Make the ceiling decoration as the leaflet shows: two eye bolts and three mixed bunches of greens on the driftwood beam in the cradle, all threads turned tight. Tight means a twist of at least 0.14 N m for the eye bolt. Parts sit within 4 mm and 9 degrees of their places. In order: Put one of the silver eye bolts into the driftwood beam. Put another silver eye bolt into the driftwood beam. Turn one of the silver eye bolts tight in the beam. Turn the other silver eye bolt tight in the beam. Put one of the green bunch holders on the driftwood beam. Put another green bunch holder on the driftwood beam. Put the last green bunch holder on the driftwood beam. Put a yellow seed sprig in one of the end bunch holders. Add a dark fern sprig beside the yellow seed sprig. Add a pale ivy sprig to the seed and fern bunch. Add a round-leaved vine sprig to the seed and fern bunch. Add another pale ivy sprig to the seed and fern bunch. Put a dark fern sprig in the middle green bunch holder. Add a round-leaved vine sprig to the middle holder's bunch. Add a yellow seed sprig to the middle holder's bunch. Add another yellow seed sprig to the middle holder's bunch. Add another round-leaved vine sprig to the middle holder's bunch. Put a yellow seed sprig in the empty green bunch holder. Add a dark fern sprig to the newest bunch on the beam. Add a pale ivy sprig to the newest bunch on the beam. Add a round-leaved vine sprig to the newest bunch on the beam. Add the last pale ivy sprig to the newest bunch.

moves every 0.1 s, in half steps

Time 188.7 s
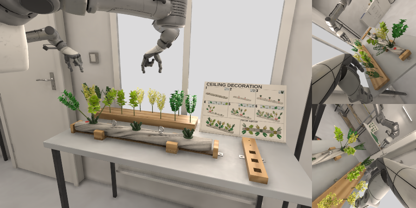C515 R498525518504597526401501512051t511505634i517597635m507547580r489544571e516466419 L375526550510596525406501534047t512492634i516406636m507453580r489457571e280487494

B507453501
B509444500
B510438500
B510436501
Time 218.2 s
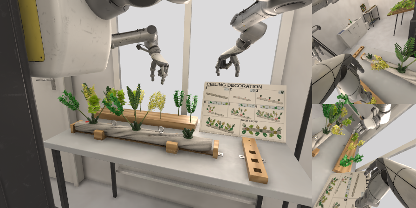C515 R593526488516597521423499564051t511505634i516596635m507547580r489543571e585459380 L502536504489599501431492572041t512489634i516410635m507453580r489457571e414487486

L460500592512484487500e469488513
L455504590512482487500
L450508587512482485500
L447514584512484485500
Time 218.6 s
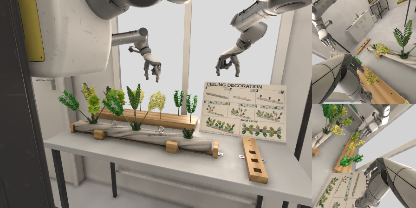C515 R593526488516597521423499564051t511505634i516596635m507547580r489543571e585459380 L495537521497600507423493564041t512489634i516410635m507453580r489457571e405487489

L445518585512482487500
L442522582512482487500
L442528577512482487500
L443536569512484487500
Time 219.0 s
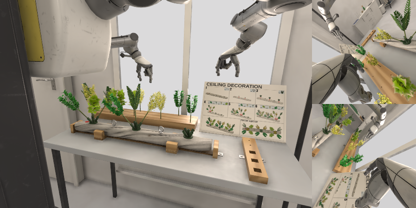C515 R593526488516597521423499564051t511505634i516596635m507547580r489543571e585459380 L483542542506599516414496552041t512489634i516410635m507453580r489457571e396490490

L450546558511486488500
L461556541509488490500
L476560521506492494500
L487562507
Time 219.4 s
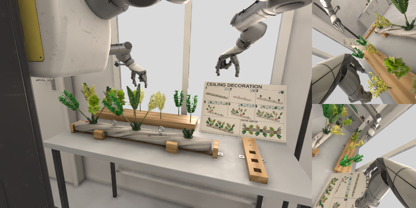C515 R593526488516597521423499564051t511505634i516596635m507547580r489543571e585459380 L476552551510597522410499544041t512489634i516410635m507453580r489457571e392496488

L496556499
L498544494
L499526496
L497510497
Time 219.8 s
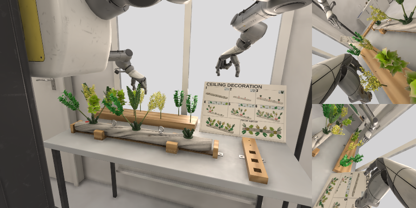C515 R593526488516597520423499564051t511505634i516596635m507547580r489543571e585459380 L475564552511597523410500544041t512489634i516410635m507453580r489457571e396500486

hold
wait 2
L497498497
hold
Lt500499500i500503500
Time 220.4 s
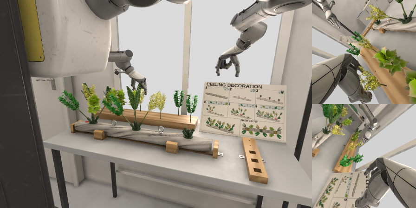C515 R593526488516597520423499564051t511505634i516596635m507547580r489543571e585459380 L475564552511597523410500544041t512489634i516410635m507453580r489457571e396500486

Lt500497500i500505500
Li500505500
Lt500497500i500505500
Lt500498500i500505500
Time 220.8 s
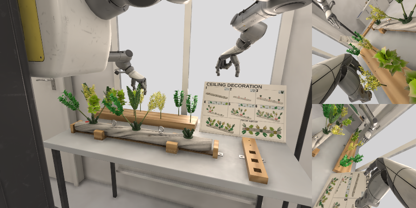C515 R593526488516597520423499564051t511505634i516596635m507547580r489543571e585459380 L475564552511597523410500544036t513486634i516415635m507453580r489457571e396500486

Lt500498500i500505500
Lt500498500i500505500
Lt500497500i500505500
Lt500501500i500501500
